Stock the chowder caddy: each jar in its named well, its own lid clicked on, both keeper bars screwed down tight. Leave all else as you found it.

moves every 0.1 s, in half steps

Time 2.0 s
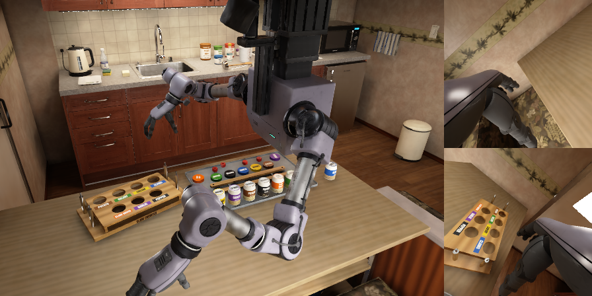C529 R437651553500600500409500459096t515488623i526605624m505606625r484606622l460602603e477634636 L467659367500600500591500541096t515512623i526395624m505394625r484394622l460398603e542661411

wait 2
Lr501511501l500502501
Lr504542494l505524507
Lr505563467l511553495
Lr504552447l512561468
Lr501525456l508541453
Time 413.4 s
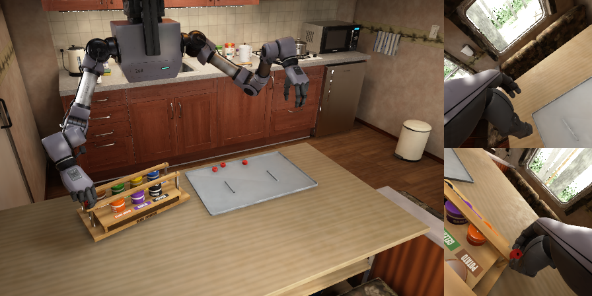C529 R384678472500600500572500431018t515530624i522562626m505564625r488543555l472540551e343649561 L573617562501600500457500590066t515494625i524412625m505413626r489460566l473462559e539624639

R499502502500612500500
R497502501499612502500
R496502503499612502500
R496502503501612503500
R498502504501612503500t502520493i499486495
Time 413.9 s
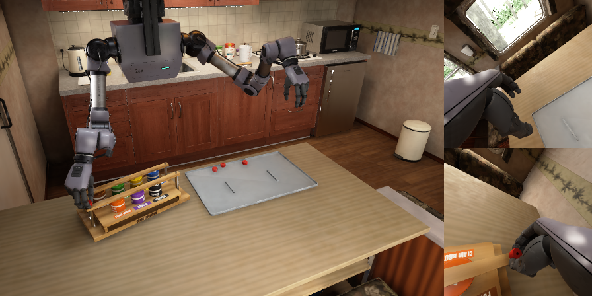C529 R384678471501600500482500402018t516531624i522563626m505563625r488543555l472540551e365657570 L573617562501600500457500590066t515494625i524412625m505413626r489460566l473462559e538624639

R498502504501612503500
R498502504501610503500
R498502504503610504500t500515496i499489497m500491497
R498502504503596504500t500505499i500496499m500497499
R497502505501574503500t499500500i500501500m500501500
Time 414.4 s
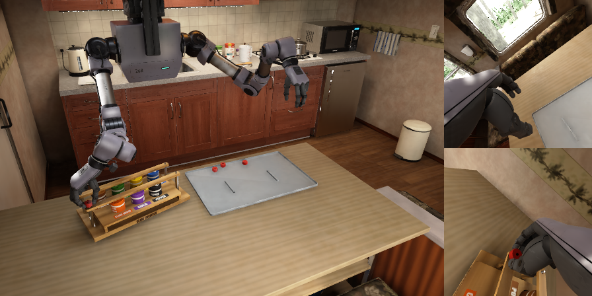C529 R384678471500600500412500453019t516529625i522563626m505563625r488543555l472540551e384650561 L573617562501600500457500590066t515494625i524412625m505413626r489460566l473462559e538624639

R499502506501544503500t500500499
Rt500500499i500501500m500502500
R501502503502480501500i500501500
R499502502502448501500t500498500i500502500m500504500
R499502502502418501500t499495500i501506499m500505500r500499503l500499502
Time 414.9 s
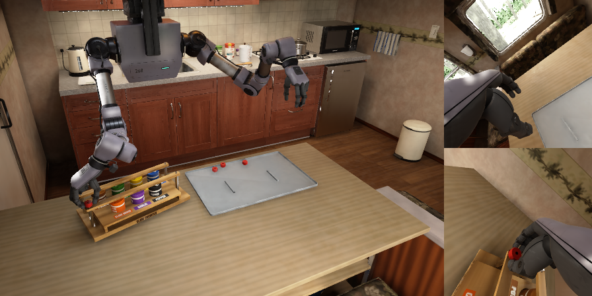C529 R384679472499600501418500443025t517527624i522567626m505566625r488543555l472540551e385650561 L573617562501600500457500590066t515494625i524412625m505413626r489460566l473462559e538624639

R500500500500402500500t498494500r500497506l501498505
R500500500500394500500t499497500i500503499r500497507l501498507
R500498500500390500500r500498506
R500498500499390497500t500501500i500499500r500500505l500500504
R498498499499388497500
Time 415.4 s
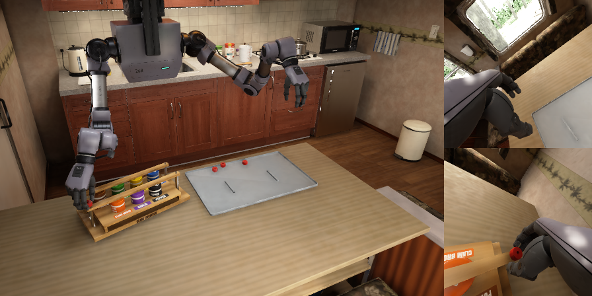C529 R384679472499600500499500400032t515523624i523571625m505570625r489540564l473538558e367657570 L573617562500600500457500590066t515494625i524412625m505413626r489460566l473462559e539624639

R500498500501390498500
R501498498501392498500r500500501l500500501
R500498500501390498500
R498498499501390498500
R498498499502392496500
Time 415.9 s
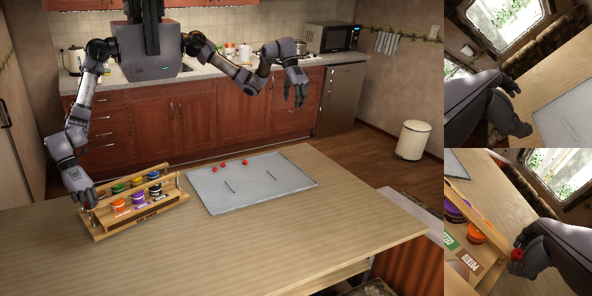C529 R384679472498600499582501442032t515524624i523570625m505570625r489540566l473538560e344650562 L573617562500600500457500590066t515494625i524412625m505413626r489460566l473462559e538624639

R499498497502390496500
R499498497502390496500
R501496498501394498500t500501500i500499500m500498500
R502496501501406498500t500504500i500496500m500495500
R502496501503424499500t500508500i499492500m500495500
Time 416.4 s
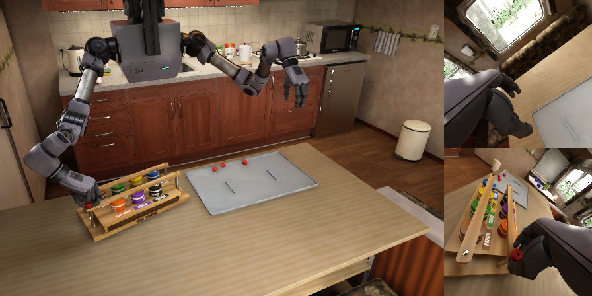C529 R384679472501600498596500528027t515526624i522568625m505567625r489540566l473538560e351638543 L573617562501600500457500590066t515494625i524412625m505413626r489460566l473462559e538624639

R502498501502454501500t500509500i499491500m500495500
R500498500502486501500t500503500i500496500m500495500
R500500500502522501500t499500500i500501500m500499500
R500502500500552500500t500512496i500496498m500495497r500500499l500500499
R500502500499580502500t502523492i499490497m500490495r500500497l500500497
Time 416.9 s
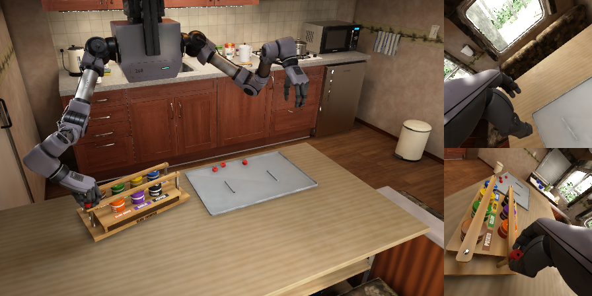C529 R384678472500600499597500524021t515528624i522563625m505564626r489540566l473538559e352637542 L573617562501600500457500590066t515494625i524412625m505413626r489460566l473462559e538624639

R500502500500598500500t504531488i499485495m500485493
R500500500500608500500t504529488r500500497
R500500500498610499500i499485495m500484494r500500497l500500498
R500500500498610499500m500484493l500500498
R500500500498610499500r500500497l500500498
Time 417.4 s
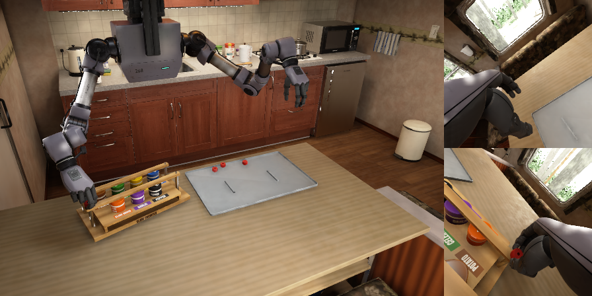C529 R384679472500600500571500430017t515531624i522563625m505564625r489540561l473538555e343649561 L573617563501600500457500590066t515494625i524412625m505413626r489460566l473462559e539624639

R498500499500608500500t504527489r500501497l500500498
R497500501499610502500t504526490i499485495m500485493l500501498
R497500501499610502500t504525491r500501498l500501498
R497502501501612503500t503524491i499485495m500486494r500501498l500501498
R497502501501608503500t502523491i499486495l500501498
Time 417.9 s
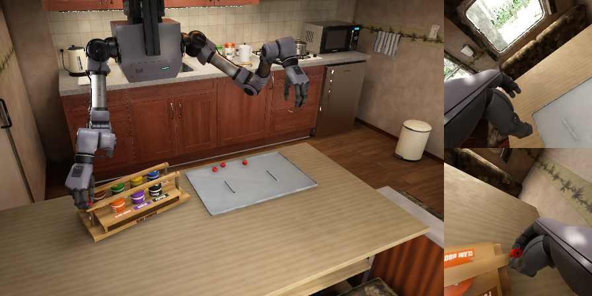C529 R385679472501600499481500402017t517531624i522563625m505564625r488542557l473539552e365657570 L573617562501600500457500590066t515494625i524412625m505413626r489460566l473462559e538624639

R497500501503610504500t501522491r500501499
R496502503503610504500t501522492r500501499l500501499
R499502502501608503500t500517494i499489496m500490496
R498500504501592503500t500506498i500497499m500497499
R498500504504574502500t500501500i500501500m500501500r500499501l500499501
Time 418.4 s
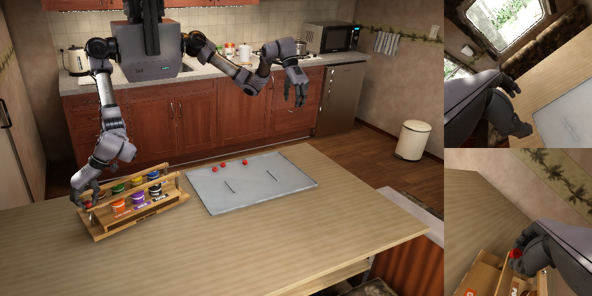C529 R384679471500600499415499447018t517531624i522563625m505564625r488543556l472540551e384651562 L573617562501600500457500590066t515494625i524412625m505413626r489460566l473462559e538624639

R498500504504546502500t501500500i500501500
Rt499500500i500501500m500501500
R500502504503480499500i500501500m500501500
R499502502503448499500t499498500i500502500m500503500
R499502502502420501500t499495500i500505500m500505500r500499502l500500502
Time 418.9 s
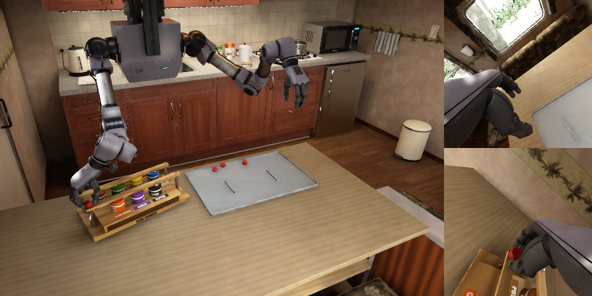C529 R384679472500600501417500444024t517528624i522567626m505567625r488542557l473539552e385650561 L573617562501600500457500590066t515494625i524412625m505413626r489460566l473462559e538624639

R500502500500400500500t499494500m500504500r500499505l500499504
R500500500500392500500t499496500i500502500r500499505l500499505
R498500499500390500500t499499500r500499506l500499505
R500498500499390497500r500500505
R500498500499390497500l500500502
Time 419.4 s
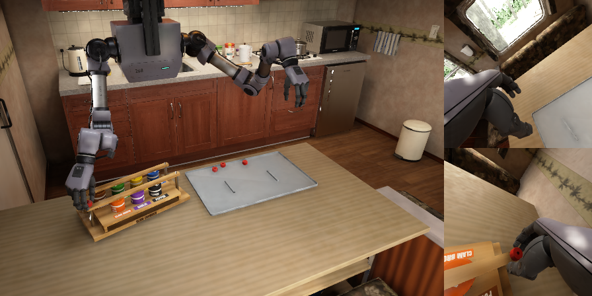C529 R384679472499600500498500400032t515524624i523570626m505570625r489540565l473538558e367657570 L573617562500600500457500590066t515494625i524412625m505413626r489460566l473462559e539624639

R500498500501388498500r500500502l500500501
R501500498501388498500
R500500500501392498500
R500498500501392498500
R498498499502390496500
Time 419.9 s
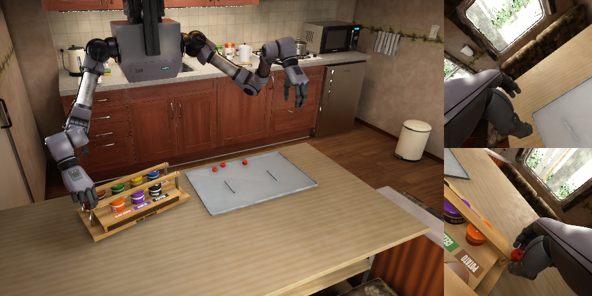C529 R384679472498600499581501442031t515524624i523570626m505570625r489540566l473538559e344650562 L573617562500600500457500590066t515494625i524412625m505413626r489460566l473462559e538624639

R499498497502388496500
R498498499502388496500
R501496498501390498500t500502500i500498500m500498500
R500496500503406499500t500505500i499494500m500495500
R502496501503428499500t500508500m500495500
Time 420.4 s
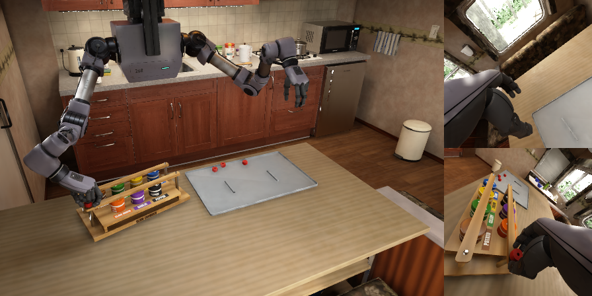C529 R384679472500600499596500528026t515527624i522567626m505567626r489540566l473538559e352638543 L573617562501600500457500590066t515494625i524412625m505413626r489460566l473462559e538624639

R502498501503456499500t500504500i499494500m500495500
R502498501502480501500t500499500i499495500m500494500
Rt500505499i500497499m500497499
Rt501518494i499493497m500493496r500500498l500500498
Rt502530489i499489495m500490494r500500497
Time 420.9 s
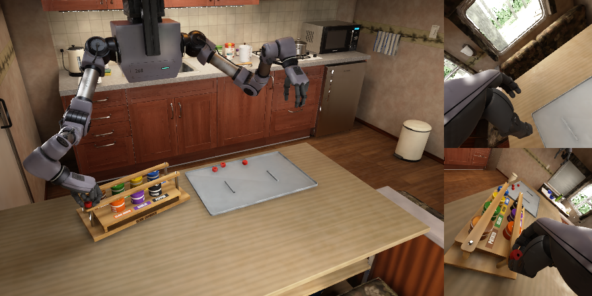C529 R384679472500600500591500541019t516529624i522561625m505563625r489540565l473538558e357633538 L573617562501600500457500590066t515494625i524412625m505413626r489460566l473462559e538624639

Rt503532487i499487495m500488494l500500497
R501498498500504500500m500487495r500500497
R503498499500526500500m500487494r500500497l500500498
R503498499498554499500l500500498
R501500498498582499500r500500497l500500498
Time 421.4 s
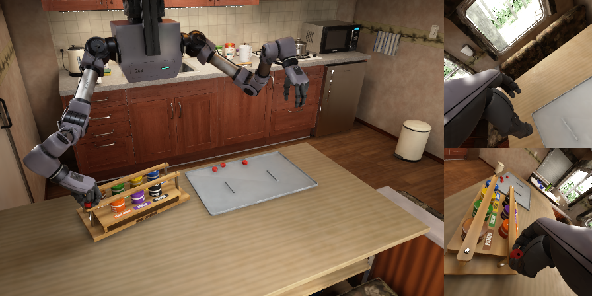C529 R384679472500600499599501517017t516530624i522561625m505563625r489540561l473538555e353637542 L573617562500600500457500590066t515494625i524412625m505413626r489460566l473462559e539624639

R501500498500600500500t503529489l500501498
R501500498500606500500t502528489r500501497l500501498
R500500500498608499500
R500500500498610499500t502527490i499488496m500487495r500501498l500501498
R500500500498610499500
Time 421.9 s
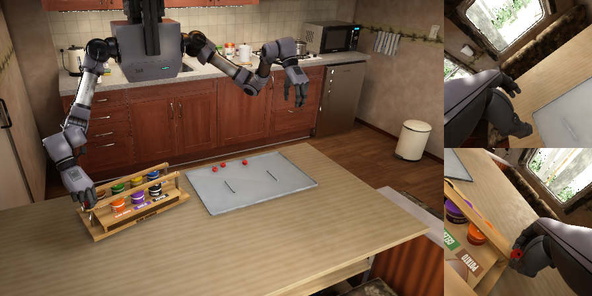C529 R384679472499600500571500430017t515531624i522562625m505564625r488541557l472539552e343650561 L573617563501600500457500590066t515494625i524412625m505413626r489460566l473462559e539624639

R498500499500610500500t502525490r500501499
R498500499500610500500m500487494l500501499
R498500499499610502500t502523491r500501499
R498500499501610503500i499488496r500501499
R497500501501612503500
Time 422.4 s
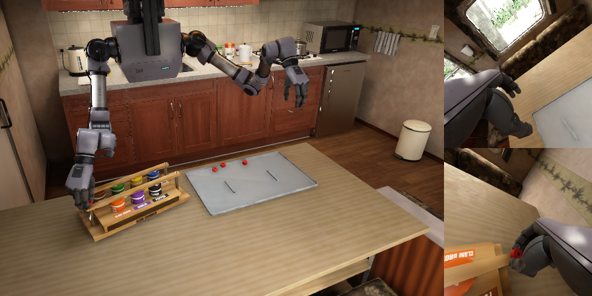C529 R385679472500600500482500402017t516531624i522562625m505564625r488543556l472540551e365657570 L573617562501600500457500590066t515494625i524412625m505413626r489460566l473462559e538624639

R497500501501612503500
R496500503501610503500
R496500503504606502500t501517494i499490497m500490496
R498500504504594502500t500506498i500497499m500497499
R498500504504574502500t500499500i500501500m500501500
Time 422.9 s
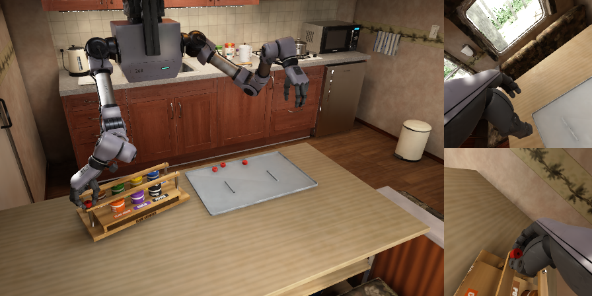C529 R384679471500600499412500453019t516531624i522564625m505565625r488543556l472540551e384651562 L573617562501600500457500590066t515494625i524412625m505413626r489460566l473462559e538624639

R498500504502544501500
R498500504502514501500t500499500
R501502503504480502500i500500499m500501500
R501502503504448502500t500498500i500502500m500503500
R499502502503418499500t499494500i500505500m500506500r500499503l500499502
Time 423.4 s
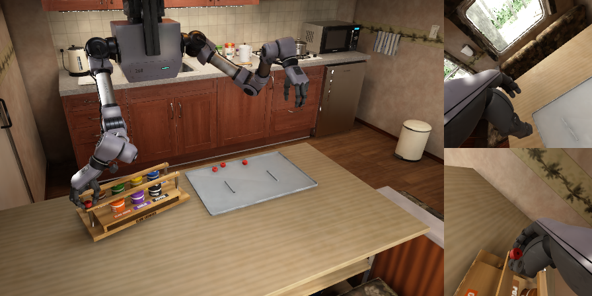C529 R384679472499600501417500444024t516528624i522567625m505568625r488543556l472540551e385650561 L573617562501600500457500590066t515494625i524412625m505413626r489460566l473462559e538624639

R499502502501400498500i500505500m500504500r500499505l500499504
R497500501500392500500t499496500m500501500r500499505l500499504
R500500500500390500500i500501500r500499506l500499505
R498500499500390500500r500499505l500499504
R500500500499390497500i500499500r500499504l500499504
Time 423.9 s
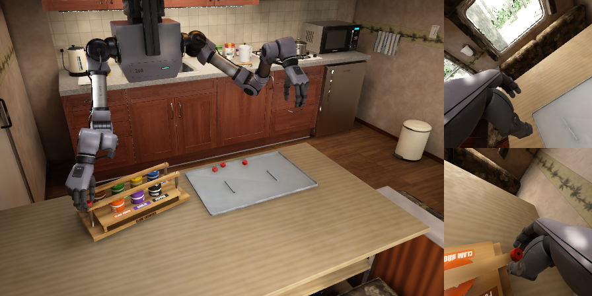C529 R384679472498600500498500400032t515523624i523570625m505570625r489541564l473538557e367657570 L573617562500600500457500590066t515494625i524412625m505413626r489460566l473462559e539624639

R498500499499390497500r500499503
R500498500501390498500
R500498500501390498500
R498498499501388498500
R496498498501390498500
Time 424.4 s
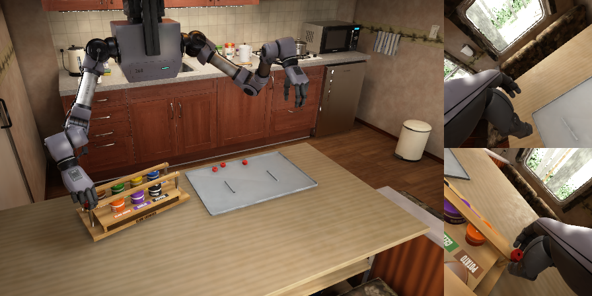C529 R384679472498600499582501442032t515523624i523570625m505570625r489540566l473538559e344650562 L573617562500600500457500590066t515494625i524412625m505413626r489460566l473462559e539624639

R499498497503388499500
R501498498504390497500
R500496500502392496500t500501500i500499500m500498500
R500496500501408498500t500504500i500495500m500495500
R500498500503428499500t500508500i499492500m500495500
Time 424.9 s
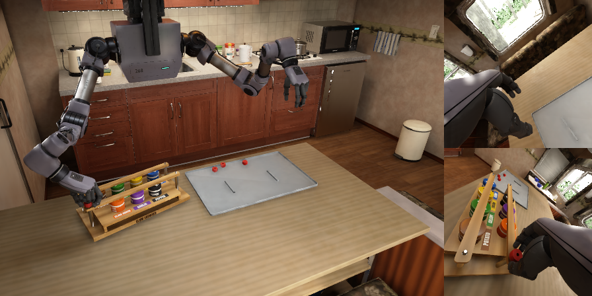C529 R384679472500600498598500521029t515524624i522569625m505568625r489540566l473538559e351638543 L573617562501600500457500590066t515494625i524412625m505413626r489460566l473462559e538624639

R502498501503454499500t500509500i500495500m500495500
R499498502502484501500t500498500i500495500m500495500
R502500501502520501500t500505499i500497499m500498499
R502500501502552501500t501516495i499492498m500493497r500500498l500500498
R497500501500580500500t503530489i499488495m500489494r500500497
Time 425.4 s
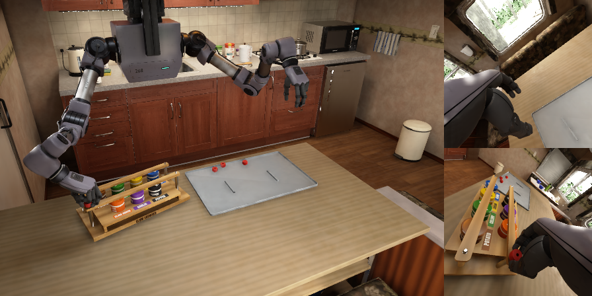C529 R384679472500600499598500518019t514528624i522562625m505562625r489540565l473538558e353637542 L573617562500600500457500590066t515494625i524412625m505413626r489460566l473462559e538624639

R500500500500600500500t504531488i499486495m500488494l500500497
R502500501500610500500t505530488i499485494m500487494r500500497
R502500501498610499500r500500497l500500498
R502500501498608499500l500500498
R502500501498608499500i499485495r500500497l500500498
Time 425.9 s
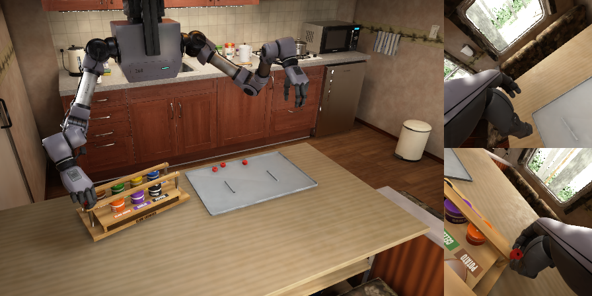C529 R384679472499600500577500437017t514530624i522562625m505562624r489540561l473538555e343650561 L573617562500600500457500590066t515494625i524412625m505413626r489460566l473462559e539624639

R502500501500608500500
R502500501500612500500t505528489r500501497l500501498
R502500501500612500500
R502500501499612502500t505527490r500501498l500501498
R502500501501612503500
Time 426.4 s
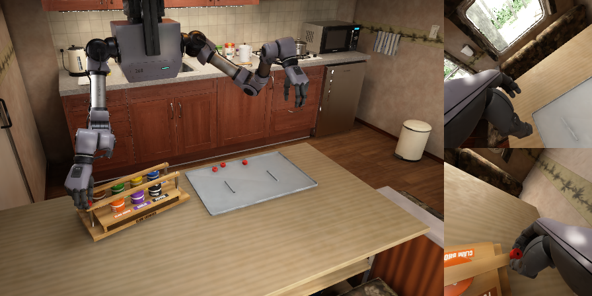C529 R384679472501600500492500400017t514530624i522563625m505562624r488541558l473539552e365657570 L573617562501600500457500590066t515494625i524412625m505413626r489460566l473462559e538624639

R502500501501612503500t505526491i499485495m500488495r500501499l500501498
R502500501501612503500t505525491r500501499
R504500502501608503500t503519494i499489496m500491496
R504500502502594501500t501507498i500496499m500497499l500500501
R504500502502572501500t499500500i500500499m500501500r500499501l500499501
